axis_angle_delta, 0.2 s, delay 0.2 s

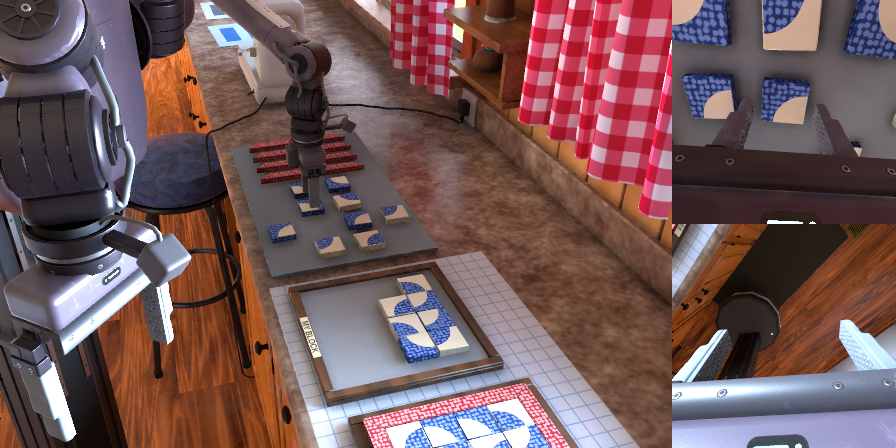R 468 -335 361, 0 0 -100, 0 -100 0, 110. L 204 480 50, 0 0 -100, 65 -76 0, 60. Base. Camera 826 -625 762, -39 76 -53, 90 44 -2

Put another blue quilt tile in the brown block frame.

right position: 0.0 0.0 0.0
left position: 0.0 -0.1 -0.3
base: 0.0 0.0 0.0
